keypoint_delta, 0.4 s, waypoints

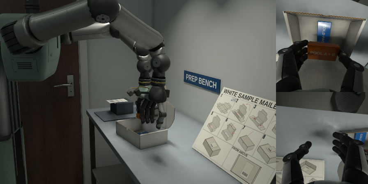R 60 356 1100, -11 99 -7, -50 0 87, 59, tips 0 -39 145, 23 38 147, 0 38 147, -23 38 146. L 32 395 1325, 0 100 -1, -51 1 86, 80, tips 0 52 145, 23 -45 147, 0 -46 147, -23 -47 147. Base. Camera 1391, 0 21 98, 100 0 0

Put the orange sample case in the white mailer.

R500500500503500495498500503t500500500i500501500m500500500r500500500 L507542502508499487493499513t500485500i500509500m500509500r500508500 B500500500
